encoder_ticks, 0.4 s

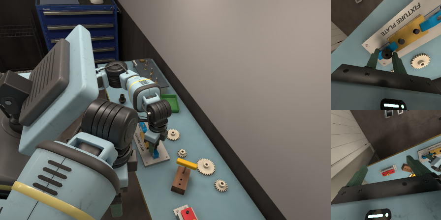R joints 5 138 69 105 -41 102 -121, 378 -210 309, 0 0 -100, 0 100 0, 110. L joints 129 23 -88 91 -84 95 -149, 531 80 58, 0 1 -100, 61 79 0, 37. Torso joints 331. Base. Camera 390 -459 777, 22 71 -67, 98 -19 11
2100,3615,2832,3246,1576,3205,676,110,3511,2308,1048,3088,1092,3126,357,37,331,0,0,2048

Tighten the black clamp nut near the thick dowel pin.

2100,3615,2832,3246,1576,3205,676,110,3525,2309,1030,3087,1107,3112,926,37,331,0,0,2048
